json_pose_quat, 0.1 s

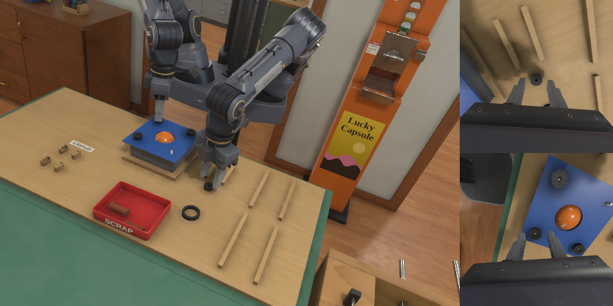R 461 -139 109, 0 0 -100, 97 24 0, 40. L 612 54 53, -1 0 -100, 61 80 0, 40. Base. Camera 1283 116 634, -81 -3 -59, -17 97 18
{"right": {"position": [0.461, -0.139, 0.109], "rotation": [0.001, 0.615, 0.788, -0.001], "gripper": 0.040}, "left": {"position": [0.612, 0.054, 0.053], "rotation": [0.003, -0.320, -0.947, 0.000], "gripper": 0.040}, "base": [0.000, 0.000, 0.000]}

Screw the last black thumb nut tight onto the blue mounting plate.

{"right": {"position": [0.475, -0.143, 0.118], "rotation": [0.000, 0.587, 0.810, -0.001]}, "left": {"position": [0.612, 0.054, 0.052]}}
